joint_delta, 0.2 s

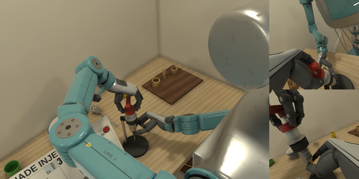R joints 17 26 -52 105 -27 -37 132, 478 -21 106, 42 80 -42, 89 -46 0, 4, tips 17 33 124, 16 59 125, 6 45 63. L joints 88 9 -86 58 119 -79 -75, 482 -14 235, -1 0 -100, 50 87 0, 32, tips 17 -22 124, 24 -70 125, 6 -69 125. Torso joints 402. Base. Camera -16 375 857, 58 -49 -65, -71 -70 -10

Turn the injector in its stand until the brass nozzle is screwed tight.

R498499501494497508502496t500507498i501494498m500500500 L496500499499497502497486t499496500i500502500m500502500 B500500500
